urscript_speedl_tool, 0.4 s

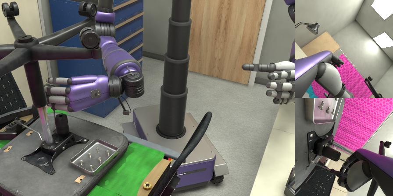R -367 691 1145, -87 18 47, -49 -10 -87, 26, tips 27 55 217, 37 106 219, 7 109 219, -21 104 212, -48 107 191. L 425 525 1063, -99 -10 -12, -14 24 96, 168, tips 26 18 216, 37 -182 218, 7 -183 219, -22 -184 213, -49 -181 180. Camera 1605, 1 52 86, 100 -2 0

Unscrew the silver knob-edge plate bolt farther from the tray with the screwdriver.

speedl(in_tool([0.012, -0.002, 0.003, 0.02, 0.00, 0.00]), a=5) # right
rq_move(237) # right
set_thumb([0.000, 0.000, 0.000]) # right
set_index([0.000, 0.000, 0.000]) # right
set_middle([0.000, 0.000, 0.000]) # right
set_ring([0.000, 0.000, 0.000]) # right
set_little([0.000, 0.000, 0.000]) # right
speedl(in_tool([0.000, 0.000, 0.000, 0.00, 0.00, 0.00]), a=5) # left
rq_move(0) # left
set_thumb([0.000, 0.000, 0.000]) # left
set_index([0.000, 0.000, 0.000]) # left
set_middle([0.000, 0.000, 0.000]) # left
set_ring([0.000, 0.000, 0.000]) # left
set_little([0.000, 0.000, 0.000]) # left
